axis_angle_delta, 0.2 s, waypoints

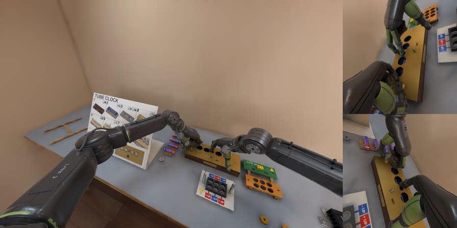R 533 -117 855, 0 1 -100, 85 52 0, 96, tips 15 -12 123, 24 103 125, 6 106 125, -10 41 66, -21 40 59. L 585 16 836, 0 -1 -100, -41 91 -1, 16, tips 17 -25 106, 17 -69 108, 7 -43 74, -10 -41 66, -21 -39 60. Base. Camera 111 18 1326, 84 18 -52, 21 -98 0

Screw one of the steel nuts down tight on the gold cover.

right position: 0.0 0.0 0.0; gripper: 9.3; thumb: 0.0 0.4 0.1; index: 0.0 -0.2 0.0; middle: 0.0 -0.5 0.0; ring: 0.0 0.0 0.0; little: 0.0 0.0 0.0
left position: -0.1 0.0 1.0; rotation: 0.89 -0.28 -0.37 0.1; gripper: 1.6; thumb: 0.0 0.0 0.0; index: 0.0 -0.1 0.0; middle: 0.0 0.0 0.0; ring: 0.0 0.0 0.0; little: 0.0 0.0 0.0
base: 0.0 0.0 0.0
